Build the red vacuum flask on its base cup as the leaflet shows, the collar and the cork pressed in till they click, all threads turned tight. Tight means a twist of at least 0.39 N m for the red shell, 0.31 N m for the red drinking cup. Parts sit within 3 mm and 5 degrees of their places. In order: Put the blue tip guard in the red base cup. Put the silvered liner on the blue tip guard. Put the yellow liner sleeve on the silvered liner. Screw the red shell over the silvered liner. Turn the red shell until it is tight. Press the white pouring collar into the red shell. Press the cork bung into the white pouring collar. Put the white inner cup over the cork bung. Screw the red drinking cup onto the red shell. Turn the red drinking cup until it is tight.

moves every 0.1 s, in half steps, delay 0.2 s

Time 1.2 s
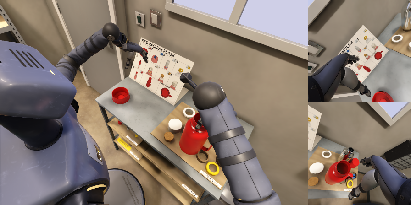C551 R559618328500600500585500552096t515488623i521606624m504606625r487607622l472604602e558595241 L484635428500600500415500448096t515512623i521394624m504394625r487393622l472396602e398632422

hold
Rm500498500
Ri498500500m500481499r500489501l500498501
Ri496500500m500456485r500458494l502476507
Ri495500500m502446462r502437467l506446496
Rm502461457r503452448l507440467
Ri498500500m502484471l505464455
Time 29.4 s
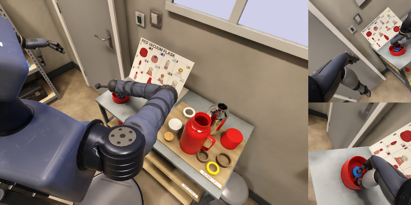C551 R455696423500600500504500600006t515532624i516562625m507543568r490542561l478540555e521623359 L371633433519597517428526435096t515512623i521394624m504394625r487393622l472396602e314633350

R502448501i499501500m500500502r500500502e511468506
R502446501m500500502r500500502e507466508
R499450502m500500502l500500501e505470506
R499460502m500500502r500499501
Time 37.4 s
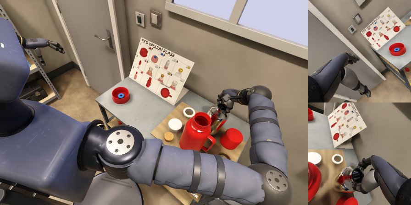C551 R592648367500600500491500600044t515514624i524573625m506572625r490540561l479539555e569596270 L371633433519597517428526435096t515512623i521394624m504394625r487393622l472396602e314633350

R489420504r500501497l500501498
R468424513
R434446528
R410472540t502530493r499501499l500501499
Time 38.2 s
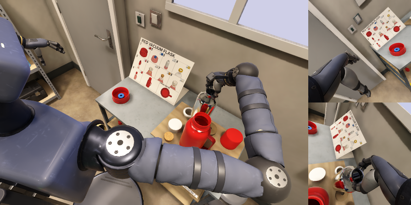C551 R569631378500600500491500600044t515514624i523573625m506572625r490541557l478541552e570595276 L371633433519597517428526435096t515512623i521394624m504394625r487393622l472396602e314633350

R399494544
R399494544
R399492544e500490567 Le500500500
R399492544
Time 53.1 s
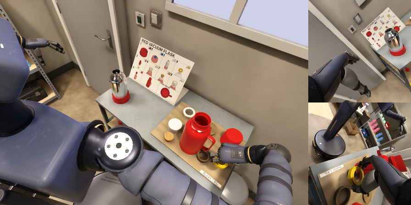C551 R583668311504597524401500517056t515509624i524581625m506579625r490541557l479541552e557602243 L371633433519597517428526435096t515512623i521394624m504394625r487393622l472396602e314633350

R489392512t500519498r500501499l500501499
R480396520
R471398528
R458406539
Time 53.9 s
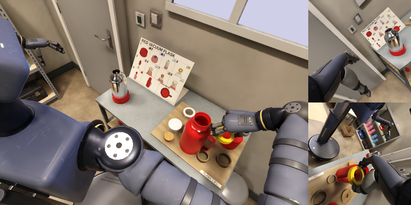C551 R572626321505597524402501519055t514510624i524581625m506579625r490542556l478542551e557599243 L371633433519597517428526435096t515512623i521394624m504394625r487393622l472396602e314633350

R420478573500518503500e517498530
R421492576502516501500
R419502574500514500500
R419510574502514501500
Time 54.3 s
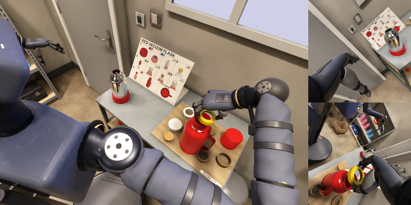C551 R553619338508597522406500533055t514510624i524581625m506579625r490542556l478542551e562598250 L371632433519597517428526435096t515512623i521394624m504394625r487393622l472396602e314633350

R419516574502514501500
R419518574502514501500
R419516574503512500500
R419516574503512500500
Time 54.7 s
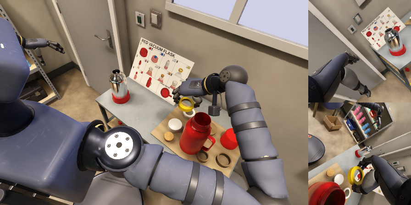C551 R538621352510597521409500541055t514510624i524581625m506579625r490542556l478542551e565596258 L371633433519597517428526435096t515512623i521394624m504394625r487393622l472396602e314633350

R419518574502514501500
R418518576502514501500
R418518576502512501500e507494608
R421516576503512500500e499490612
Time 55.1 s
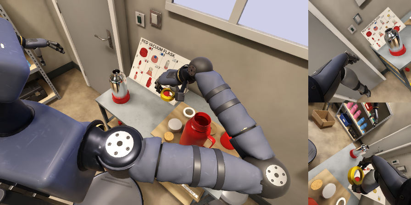C551 R518625369512597520414500551055t514510624i524581625m506579625r490542556l478542551e571595282 L371633433519597517428526435096t515512623i521394624m504394625r487393622l472396602e314633350

R421516576501514498500t502518498r500501500e492488614
R419516574500514500500e483496620
R418516576502514501500e470494620
R419518574503514500500
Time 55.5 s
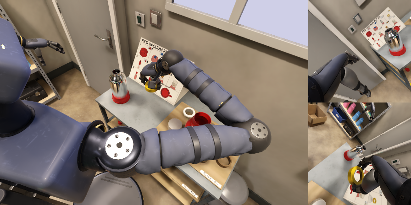C551 R503628383514597519419501558056t515509624i524581625m506579625r490543556l478542551e570593300 L371633433519597517428526435096t515512623i521394624m504394625r487393622l472396602e314633350

R421518576501514498500
R421516576501512498500
R421518576501512498500
R421520576503514500500
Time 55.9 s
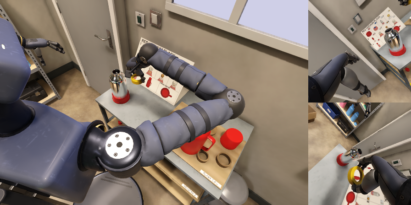C551 R484632401516597517426500567056t515509624i524581625m506579625r490543556l478542551e559592331 L371633433519597517428526435096t515512623i521394624m504394625r487393622l472396602e314633350

R421520576503514500500
R424518571501512498500e423500580
R430516567501512498500e424494568
R441514558503510500500
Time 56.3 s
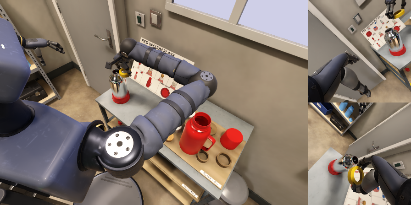C551 R468635414517597516431500573056t515509624i524581625m506579625r490543556l478542551e548593346 L371633433519597517428526435096t515512623i521394624m504394625r487393622l472396602e314633350

R451516548503508500500
R468518533501506498500
R483520520500504500500
R494514508
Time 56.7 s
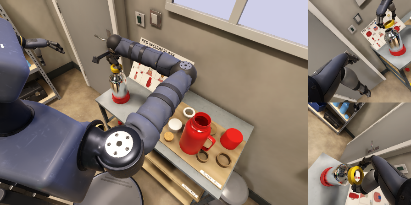C551 R455639426519597515437500578056t515509624i524581625m506579625r490543556l478542551e531593359 L371633433519597517428526435096t515512623i521394624m504394625r487393622l472396602e314633350

R499506502
hold
hold
R500508503
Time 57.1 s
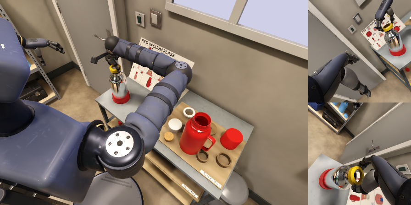C551 R454641427519597515438500578056t515509624i524581625m506579625r490543556l478542551e530594360 L371633433519597517428526435096t515512623i521394624m504394625r487393622l472396602e314633350

R502518504
R502522504
R502518501
R500516500
R500512497
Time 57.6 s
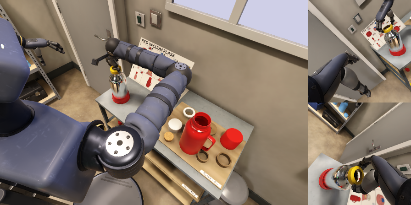C551 R455644428519597515438500578056t515509624i524581625m506579625r490543556l478542551e530597360 L371633433519597517428526435096t515512623i521394624m504394625r487393622l472396602e314633350

R500510500
R502502501
hold
hold
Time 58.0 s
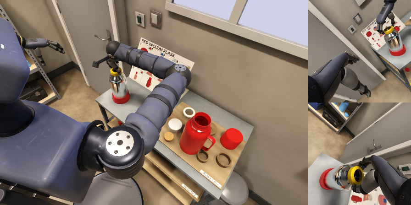C551 R455646428519597515438500578056t515509624i524580625m506579625r490543556l478542551e530598360 L371633433519597517428526435096t515512623i521394624m504394625r487393622l472396602e314633350

hold
Rt500514499i500493500m500494499
R500498503t500505500i500498500m500498500
Rt500499500i500501500m500501500
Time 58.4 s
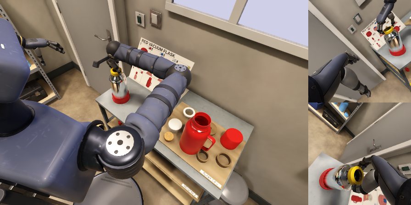C551 R455646428519597515438500578056t515509624i524580625m506579625r490543556l478542551e530598360 L371633433519597517428526435096t515512623i521394624m504394625r487393622l472396602e314633350

R500494500t500498500i500502500m500502500
R500476500t500497500i500503500m500503500
R505456496t500496500i500504500m500504500
R528452476499504502500t500490500i499512500m500513500r500498503l501498502
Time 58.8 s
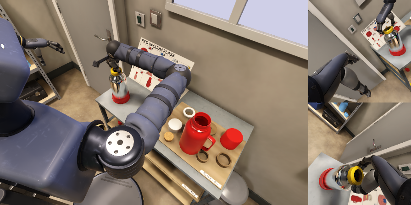C551 R455646428519597515438500578059t515507624i524582625m506581625r490543556l478542551e530597360 L371633433519597517428526435096t515512623i521394624m504394625r487393622l472396602e314633350

R556462455498506503500t500484499i499515501m500520500r500497504l501497504e556476462
R574474441499508504500t500488500r500498506l500499504
R582484434498510506500i500507499l500499503
R583488432496510505500
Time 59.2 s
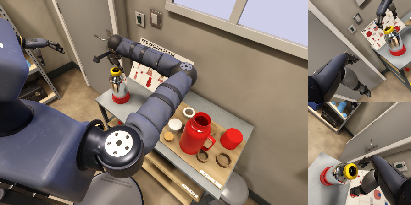C551 R460637424518597514439500580084t515496624i524596626m506595626r490541559l479540553e536593356 L371633433519597517428526435096t515512623i521394624m504394625r487393622l472396602e314633350

R582488434496508505500t500501500r500500502l500500502
R582488434496508505500r500500502l500500502e566494415
R582488434495510504500r500500502
R583488432495510504500r500500502l501500502
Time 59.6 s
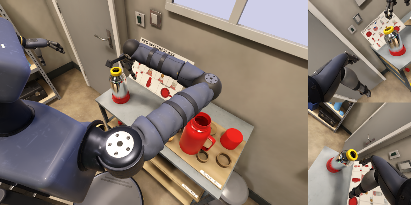C551 R480633408515598512446498584095t515491624i523600626m506603625r490540563l478540557e556592336 L371633433519597517428526435096t515512623i521394624m504394625r487393622l472396602e314633350

R583490432496508505500
R582490434496508505500
R582488434496510505500
R582488434496510505500
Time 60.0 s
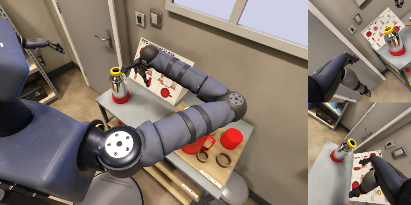C551 R498631393512599509451498587095t515491624i523600626m506603625r490540566l479539559e567593314 L371633433519597517428526435096t515512623i521394624m504394625r487393622l472396602e314633350

R582488434496508505500
R582488434496508505500
R584488435496510505500
R582490434496510505500
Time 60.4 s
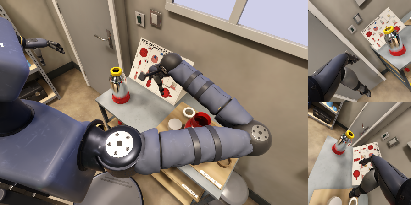C551 R516628379509599506458498591095t515491624i523600626m506603625r490540566l479540559e571594289 L371633433519597517428526435096t515512623i521394624m504394625r487393622l472396602e314633350

R582488434496508505500
R582488434496508505500
R582488434495510504500e475514416 Le498500499
R584490435495510504500
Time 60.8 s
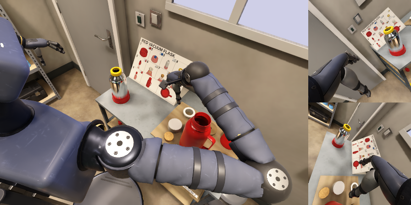C551 R531626367506600504463498593095t515491624i523600626m506603625r490540566l479540559e569595271 L371633433519597517428526435096t515512623i521394624m504394625r487393622l472396602e314633350

R582490437496508505500
R577498440496508505500
R568508446496508505500
R551526458498506503500
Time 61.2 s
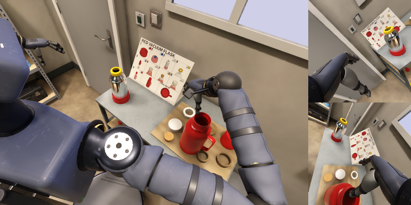C551 R549624353502600502470499595095t515491624i523600626m506603625r490540566l479540559e563597254 L371633433519597517428526435096t515512623i521394624m504394625r487393622l472396602e314633350

R532540474499504502500
R514542488e489508484
R504534498
R499518502
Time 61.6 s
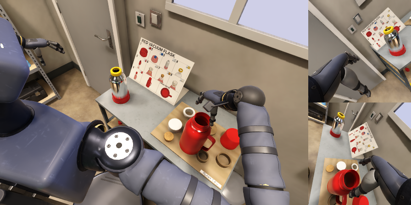C551 R561630343499600500474500597096t515491624i523601626m506603625r490540566l479540559e558599244 L371632433519597517428526435096t515512623i521394624m504394625r487393622l472396602e314633350

R500506500
hold
hold
R500516500t500507501i500499500m500496500
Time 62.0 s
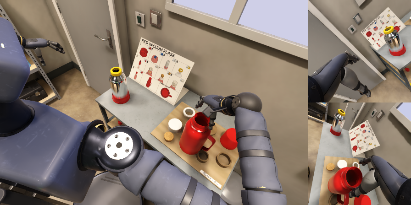C551 R561634343500600500474500597096t515491624i523601626m506603625r490540566l479540559e558599244 L371633433519597517428526435096t515512623i521394624m504394625r487393622l472396602e314633350

R497534500
R497536500t500506500i500500499m500495500
R498528499t500504500m500495500
R500516497t500504500m500495500
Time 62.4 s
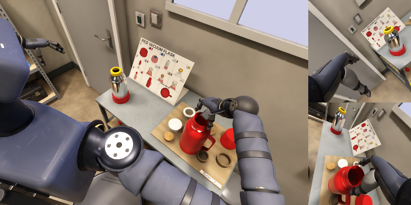C551 R560638343500600500474500597085t515498625i523596627m506599625r490540566l479540559e557599243 L371633433519597517428526435096t515512623i521394624m504394625r487393622l472396602e314633350

R500506500t500505500m500495500
Ri501508498m500495500
Rt500499500m500495500
Rm500495500
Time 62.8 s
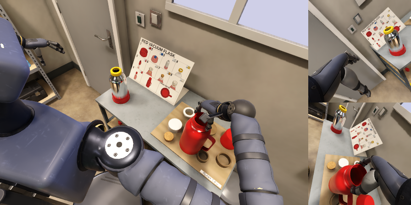C551 R560641343500600500474500597077t515503624i523597627m506592625r490540566l479540559e557599243 L371633433519597517428526435096t515512623i521394624m504394625r487393622l472396602e314633350

Rt500499500m500495500
Rm501500500
Rt501514500i499494501m500495499r500500499l500500499
Rt501528499i499487503m500488498r500500497l500500497
Rt502536496i499484503m500482497
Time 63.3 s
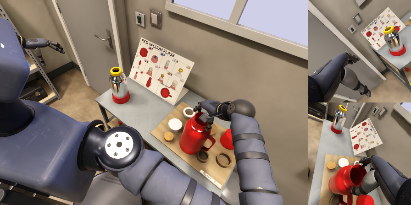C551 R560641343500600500474500597080t515501624i524603625m506588626r490540566l479540559e557599243 L371633433519597517428526435096t515512623i521394624m504394625r487393622l472396602e314633350

Rt501532496i499488502m500480497r500500497l501500498
Rt501533495i499489501m500476496r500500497l501501498
Rl501501498
Rr500500497l500500498
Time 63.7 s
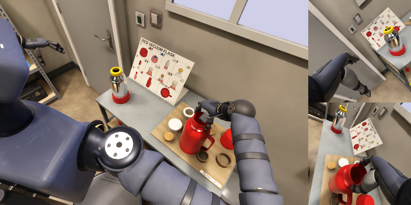C551 R560641343500600500474500597069t516507625i523593628m506590625r490540562l479540556e557599243 L371633433519597517428526435096t515512623i521394624m504394625r487393622l472396602e314633350

Rt500533495i500491501l500500498
Rr500501497l500500498
hold
R500498500l500501498
R500480500r499501499
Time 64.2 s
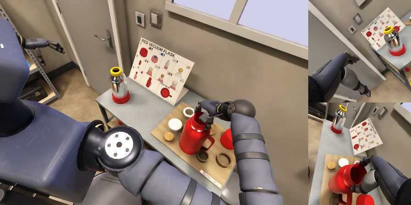C551 R560641343500600500474500597069t516507625i523592628m506589625r490540559l479540553e557599243 L371633433519597517428526435096t515512623i521394624m504394625r487393622l472396602e314633350

R499458502
R491436508
R480424517500496500500t499533495r500501499
R456426535500488500500
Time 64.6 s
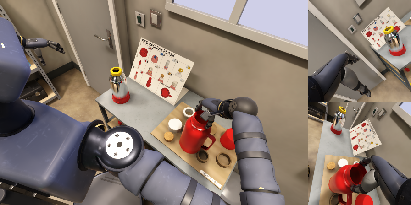C551 R560637343500600500474500597069t516507625i524592628m506589625r490542557l478541551e557599243 L371633433519597517428526435096t515512623i521394624m504394625r487393622l472396602e314633350

R436438552500484500500
R426448562500482500500
R422450564500480500500
R420450563500480500500
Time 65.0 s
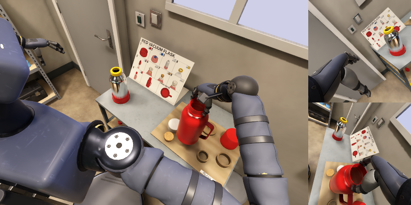C551 R552622350500600500467500595069t515507625i524592628m506589625r490542556l478541551e563597253 L371632433519597517428526435096t515512623i521394624m504394625r487393622l472396602e314633350

R422450561500480500500
R423452562500482500500
R423452562500482500500e510474607
R423452562500480500500
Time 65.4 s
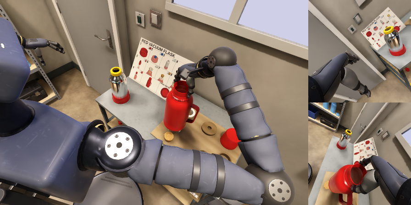C551 R533610365500600500452500588069t515507625i524592628m506589625r490542556l478541551e570593280 L371633433519597517428526435096t515512623i521394624m504394625r487393622l472396602e314633350

R422450561502480501500
R422452561502482501500
R422450561500482500500
R423452562500480500500e466458602
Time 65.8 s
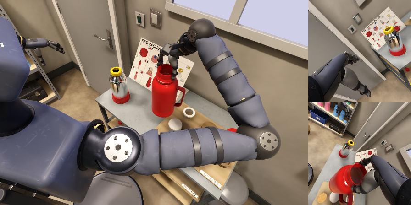C551 R516600378500600500440500580069t515507625i524592628m506589625r490542556l478541551e569586304 L371633433519597517428526435096t515512623i521394624m504394625r487393622l472396602e314633350

R422452564502480501500
R422450561502482501500
R422450561500482500500
R422454561500482500500
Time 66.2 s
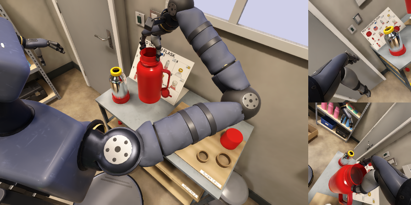C551 R499590392500600500429500571069t515507625i524592628m506589625r490542556l478541551e560578325 L371633433519597517428526435096t515512623i521394624m504394625r487393622l472396602e314633350

R420458563502482501500
R419464564503480500500e426466572
R420472563503480500500e420468567
R423482560502480501500e418480563
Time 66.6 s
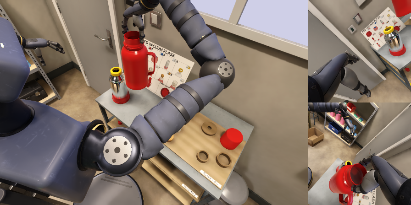C551 R482580406500600499420500560069t515507625i524592628m506589625r490542556l478541551e545571343 L371633433519597517428526435096t515512623i521394624m504394625r487393622l472396602e314633350

R430490557500478500500e417488558
R439494552500480500500e422490547
R445498544502484501500e430492537
R452502537503488500500
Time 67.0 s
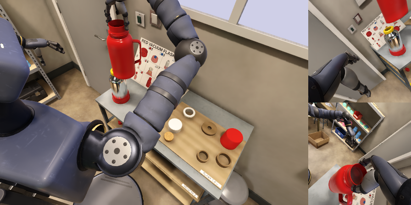C551 R466576419500600499411500547069t515507625i524592628m506589625r490542556l478541551e527567356 L371633433519597517428526435096t515512623i521394624m504394625r487393622l472396602e314633350

R461504528503490500500t501533495i498491501
R473508520502492501500
R485512514500494500500
R495510506
